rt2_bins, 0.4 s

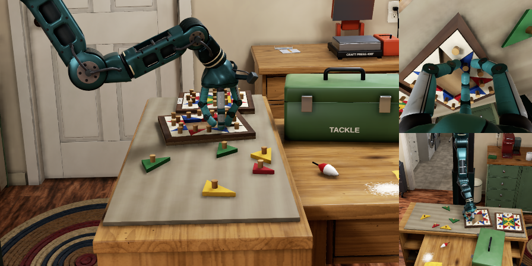R 535 120 947, 0 0 -100, -85 -52 0, 24, tips 0 -19 153, 18 11 153, -18 11 153. Base. Camera 524 -1511 1407, -3 96 -29, 100 2 -3

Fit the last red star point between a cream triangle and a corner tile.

0 135 104 152 128 128 122 215 128 129 127 126 127 128 129 127 128 128 128 128
